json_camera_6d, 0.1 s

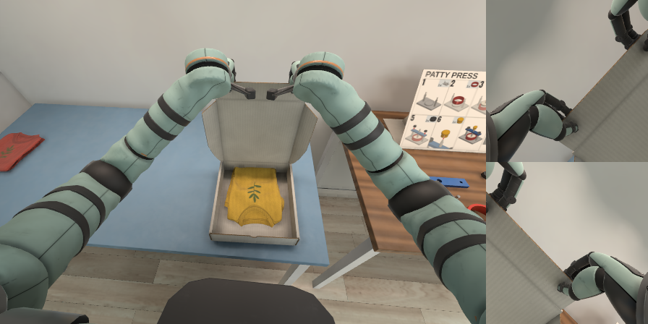R 133 -194 565, 4 25 97, 8 -97 25, 0, tips 13 37 103, 18 48 103, 4 48 106. L -37 -205 574, 4 24 97, -7 97 -24, 0, tips 14 -33 104, 21 -43 105, 2 -43 105. Base. Head 5 50. Camera 715, 0 -63 -78
{"right": {"position": [0.133, -0.194, 0.565], "rotation": [-0.996, -0.064, 0.059, 0.077, -0.966, 0.245], "gripper": 0.000, "thumb": [0.013, 0.037, 0.103], "index": [0.018, 0.048, 0.103], "middle": [0.004, 0.048, 0.106]}, "left": {"position": [-0.037, -0.205, 0.574], "rotation": [0.997, 0.060, -0.052, -0.071, 0.968, -0.240], "gripper": 0.000, "thumb": [0.014, -0.033, 0.104], "index": [0.021, -0.043, 0.105], "middle": [0.002, -0.043, 0.105]}, "base": [0.000, 0.000, 0.000], "head": [0.087, 0.872]}

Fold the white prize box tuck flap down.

{"right": {"position": [0.133, -0.189, 0.563], "rotation": [-0.996, -0.067, 0.056, 0.073, -0.993, 0.098], "gripper": 0.000, "thumb": [0.016, 0.056, 0.094], "index": [0.017, 0.039, 0.100], "middle": [0.004, 0.036, 0.100]}, "left": {"position": [-0.037, -0.200, 0.572], "rotation": [0.997, 0.062, -0.049, -0.067, 0.993, -0.095], "gripper": 0.000, "thumb": [0.016, -0.056, 0.093], "index": [0.016, -0.030, 0.098], "middle": [0.004, -0.035, 0.100]}, "base": [0.000, 0.000, 0.000], "head": [0.090, 0.872]}
